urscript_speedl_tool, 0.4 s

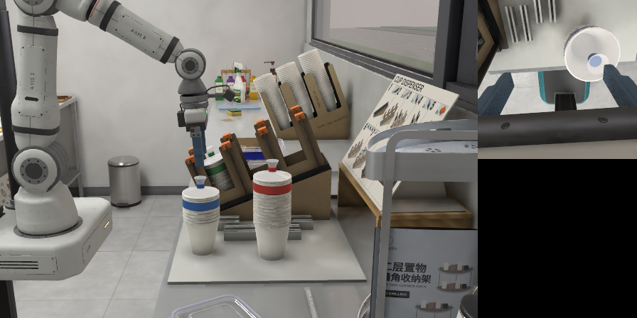R -98 333 1256, 7 100 1, 1 1 -100, 108. Camera 573, 0 26 96, 100 1 0

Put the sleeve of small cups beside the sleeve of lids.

speedl(in_tool([-0.002, 0.108, 0.049, -0.01, -0.16, 0.01]), a=5)
rq_move(5)
